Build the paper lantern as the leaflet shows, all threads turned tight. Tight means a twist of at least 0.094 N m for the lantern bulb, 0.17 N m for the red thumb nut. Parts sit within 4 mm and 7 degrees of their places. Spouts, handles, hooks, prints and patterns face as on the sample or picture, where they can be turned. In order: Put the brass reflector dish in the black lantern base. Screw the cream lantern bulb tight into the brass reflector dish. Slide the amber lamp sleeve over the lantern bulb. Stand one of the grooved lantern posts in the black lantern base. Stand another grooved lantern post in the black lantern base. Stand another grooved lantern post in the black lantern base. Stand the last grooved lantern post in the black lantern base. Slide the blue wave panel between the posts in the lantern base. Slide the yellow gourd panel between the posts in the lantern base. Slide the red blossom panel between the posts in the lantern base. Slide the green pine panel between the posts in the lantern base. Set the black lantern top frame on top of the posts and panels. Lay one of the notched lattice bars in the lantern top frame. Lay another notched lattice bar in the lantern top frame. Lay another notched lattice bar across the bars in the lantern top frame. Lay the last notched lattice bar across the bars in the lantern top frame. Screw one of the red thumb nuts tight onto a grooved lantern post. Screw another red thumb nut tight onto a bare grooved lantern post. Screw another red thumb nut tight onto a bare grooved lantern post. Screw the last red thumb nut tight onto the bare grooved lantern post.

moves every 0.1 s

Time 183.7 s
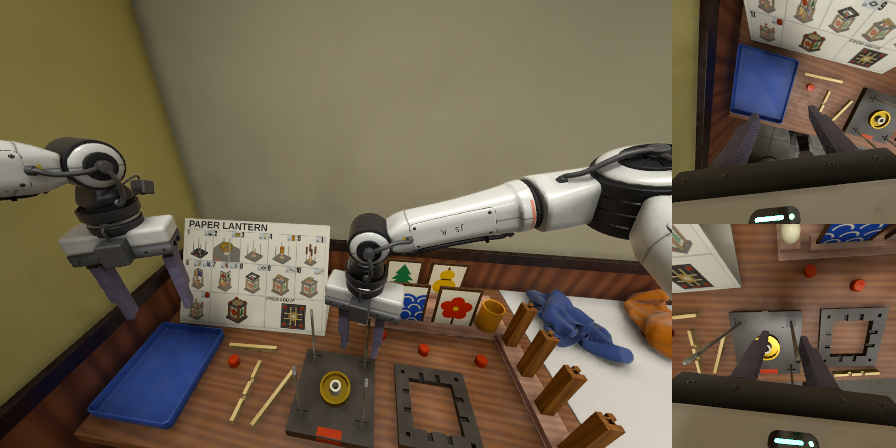C530 R514615325499600500594501465049e582523308 L420588324500600500596500528080e394509254

R533488540500517499500
R523488544500518500500
R514488548500518500500
R505490551500517499500e481500507
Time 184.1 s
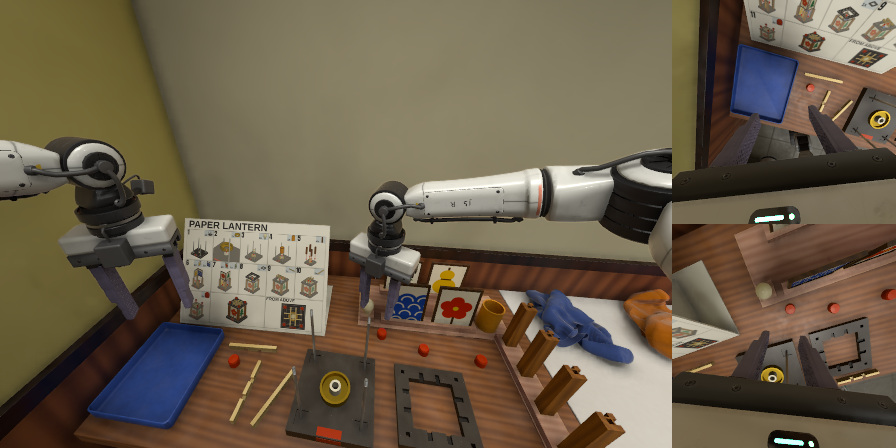C530 R523609345499600499581500441049e587524307 L420588324500600500596500528080e394509254

R499493551500516499500e471501510
R497506545501514499500
R496521536501511500500
R497529521501506500500
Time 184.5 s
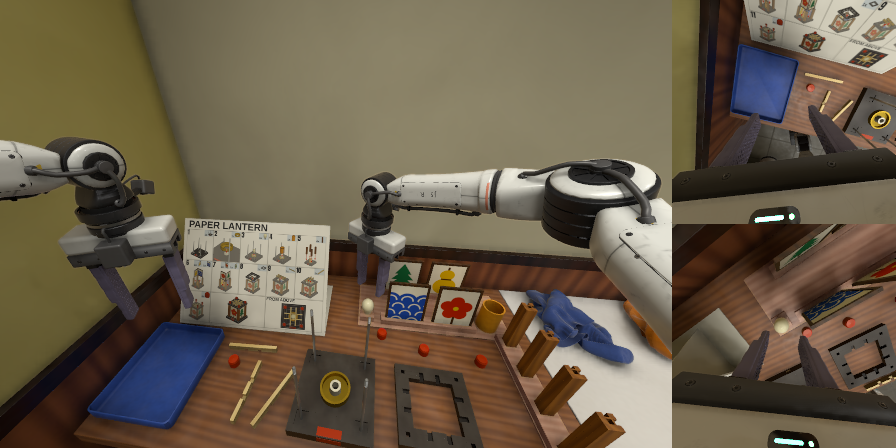C530 R522614363500600499567499426049e574528311 L420588324500600500596500528080e395509254

R499530507
R500519500
hold
hold
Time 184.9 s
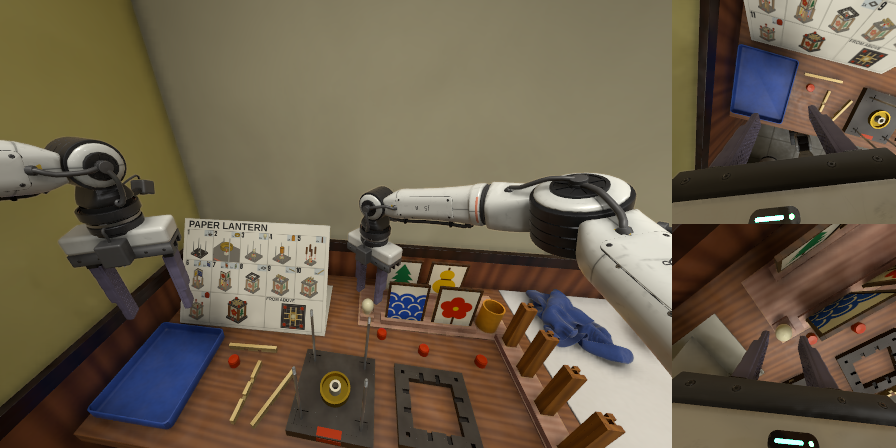C530 R522620363500600500567500426049e573533312 L420588324500600500596500528080e395509254

hold
R500508500
R500516500
R500519500
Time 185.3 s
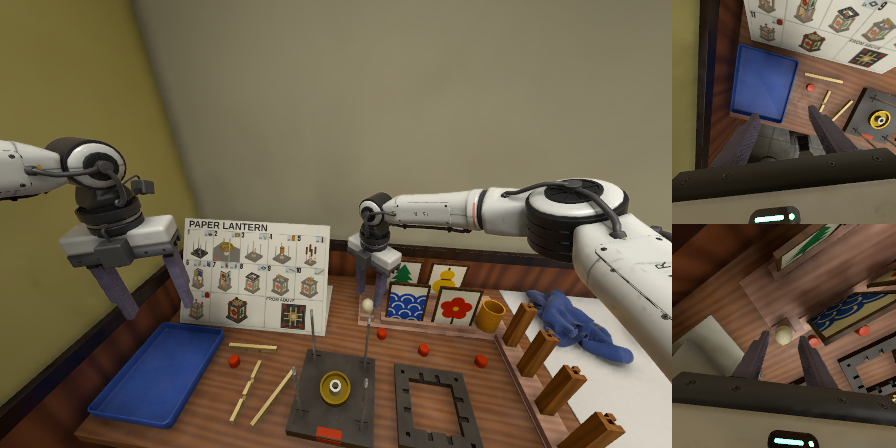C530 R522625363500600500567500426049e572534312 L420588324500600500596500528080e395509254

R500519500
R500518500
R500516500
R500509500
